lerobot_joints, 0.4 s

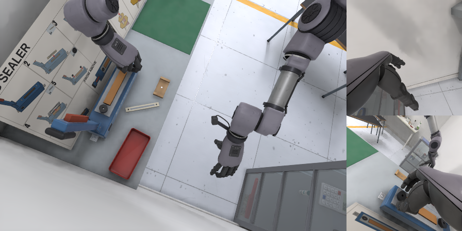R joints -19 45 102 79 -67 -77, 301 -386 86, 0 0 -100, 26 97 0, 38, tips 15 20 124, 23 74 125, 5 73 126, -11 40 66, -27 38 59. L joints 29 -16 35 148 31 -154, 568 -19 -3, 0 0 -100, -100 0 0, 96, tips 15 12 123, 26 -105 124, 5 -106 125, -16 -106 122, -40 -102 103. Torso joints 614. Base. Camera 674 -308 774, -29 14 -95, -10 98 18
{"right_j1.pos": -19.4, "right_j2.pos": 44.8, "right_j3.pos": 102.4, "right_j4.pos": 79.0, "right_j5.pos": -67.4, "right_j6.pos": -76.8, "right_grip.pos": 40, "right_thumb_x.pos": 15.0, "right_thumb_y.pos": 20.1, "right_thumb_z.pos": 124.3, "right_index_x.pos": 22.9, "right_index_y.pos": 73.7, "right_index_z.pos": 125.4, "right_middle_x.pos": 5.0, "right_middle_y.pos": 73.4, "right_middle_z.pos": 125.6, "right_ring_x.pos": -11.3, "right_ring_y.pos": 39.8, "right_ring_z.pos": 66.1, "right_little_x.pos": -27.1, "right_little_y.pos": 37.8, "right_little_z.pos": 59.1, "left_j1.pos": 28.9, "left_j2.pos": -16.1, "left_j3.pos": 35.2, "left_j4.pos": 147.5, "left_j5.pos": 30.8, "left_j6.pos": -153.7, "left_grip.pos": 100, "left_thumb_x.pos": 15.0, "left_thumb_y.pos": 12.0, "left_thumb_z.pos": 123.1, "left_index_x.pos": 25.9, "left_index_y.pos": -105.4, "left_index_z.pos": 124.4, "left_middle_x.pos": 5.0, "left_middle_y.pos": -106.2, "left_middle_z.pos": 125.3, "left_ring_x.pos": -16.1, "left_ring_y.pos": -106.3, "left_ring_z.pos": 121.7, "left_little_x.pos": -39.7, "left_little_y.pos": -102.0, "left_little_z.pos": 103.2, "t1.pos": 613.8, "forward.pos": 0.0, "left.pos": 0.0, "turn_left.pos": 0.0}

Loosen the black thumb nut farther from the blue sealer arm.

{"right_j1.pos": -14.8, "right_j2.pos": 38.4, "right_j3.pos": 102.2, "right_j4.pos": 72.5, "right_j5.pos": -72.1, "right_j6.pos": -74.0, "right_grip.pos": 40, "right_thumb_x.pos": 15.1, "right_thumb_y.pos": 19.7, "right_thumb_z.pos": 124.5, "right_index_x.pos": 23.1, "right_index_y.pos": 73.8, "right_index_z.pos": 125.4, "right_middle_x.pos": 5.0, "right_middle_y.pos": 74.0, "right_middle_z.pos": 125.8, "right_ring_x.pos": -11.4, "right_ring_y.pos": 40.1, "right_ring_z.pos": 65.6, "right_little_x.pos": -27.1, "right_little_y.pos": 37.8, "right_little_z.pos": 59.2, "left_j1.pos": 28.6, "left_j2.pos": -16.1, "left_j3.pos": 35.6, "left_j4.pos": 147.8, "left_j5.pos": 30.9, "left_j6.pos": -154.0, "left_grip.pos": 100, "left_thumb_x.pos": 15.0, "left_thumb_y.pos": 11.9, "left_thumb_z.pos": 123.1, "left_index_x.pos": 25.9, "left_index_y.pos": -105.4, "left_index_z.pos": 124.4, "left_middle_x.pos": 5.0, "left_middle_y.pos": -106.2, "left_middle_z.pos": 125.3, "left_ring_x.pos": -16.1, "left_ring_y.pos": -106.3, "left_ring_z.pos": 121.7, "left_little_x.pos": -39.7, "left_little_y.pos": -102.0, "left_little_z.pos": 103.2, "t1.pos": 613.8, "forward.pos": 0.0, "left.pos": 0.1, "turn_left.pos": 0.0}
